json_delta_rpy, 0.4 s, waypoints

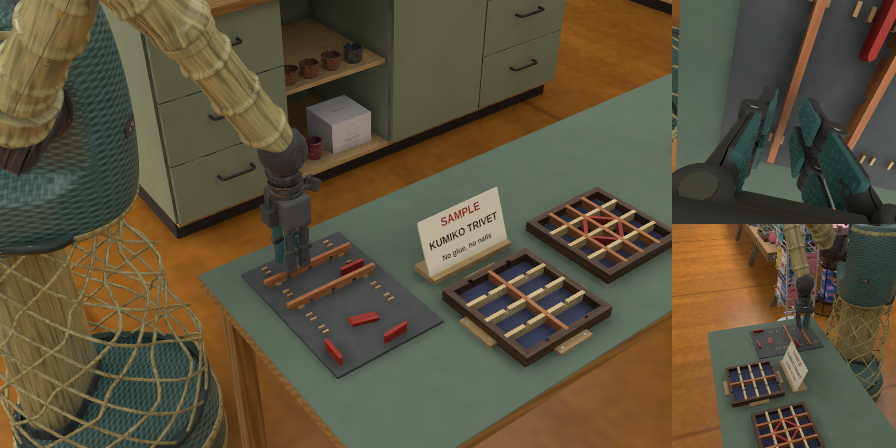R 556 -242 52, 1 0 -100, 61 -79 1, 23. Base. Camera 747 -1398 982, -7 80 -59, 100 7 -3

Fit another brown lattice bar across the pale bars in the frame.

{"arm": {"position": {"x": 26.3, "y": 18.0, "z": -15.3}, "rotation": {"roll": 0.5, "pitch": 0.2, "yaw": 0.5}}, "base": {"forward": -0.1, "left": 0.0, "turn_left": 0.0}}
